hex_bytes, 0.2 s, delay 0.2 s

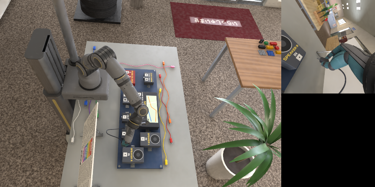R 15 1013 295, -40 90 -15, -16 -24 -96, 3, tips 14 28 104, 13 50 105, 6 38 53. Base. Camera 1184, 9 85 52, 99 -11 0

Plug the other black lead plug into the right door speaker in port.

8CF84E8C88136D3684FFF8007E780080081A800800800800800800800
